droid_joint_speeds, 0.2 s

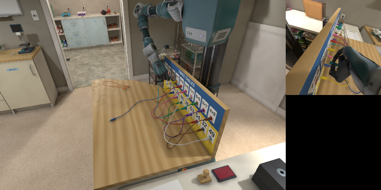R joints 45 85 -107 136 84 -22 -29, 141 -134 175, -38 18 -91, 40 91 1, 1, tips 17 35 106, 19 56 108, 7 45 63, -10 43 56, -22 41 51. Torso joints 858. Base. Camera 771 601 689, -43 -72 -55, -85 53 -4

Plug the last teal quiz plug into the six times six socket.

[0.01, 0.00, 0.01, -0.01, 0.03, -0.01, -0.02, 1.00, 0.000, 0.000, 0.000, 0.000, 0.000, 0.000, 0.000, 0.000, 0.000, 0.000, 0.000, 0.000, 0.000, 0.000, 0.000, 0.000, 0.000, 0.000, 0.00]
